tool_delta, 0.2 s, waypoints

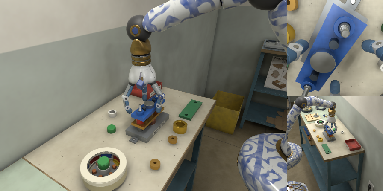R 3 348 579, 6 100 -3, -84 7 53, 92, tips 0 -54 147, 47 27 147, -47 27 147. Base. Camera 431, 0 47 88, 100 0 0

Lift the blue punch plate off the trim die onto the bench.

R500501500500500500497t500503500i498499500m503498500 B500500500
